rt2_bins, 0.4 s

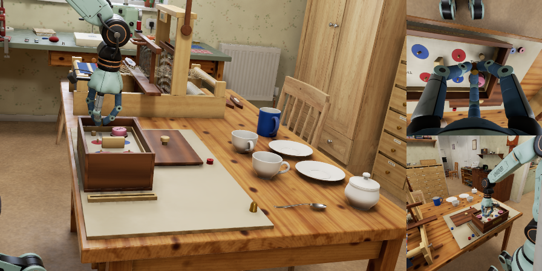R 302 16 125, -7 12 -99, 51 86 7, 12, tips 0 -13 145, 12 7 145, -12 7 145. Base. Camera -51 -1200 524, 47 83 -31, 88 -45 12

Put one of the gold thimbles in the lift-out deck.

0 124 145 116 129 128 130 255 128 128 128 128 128 128 128 128 128 128 128 128
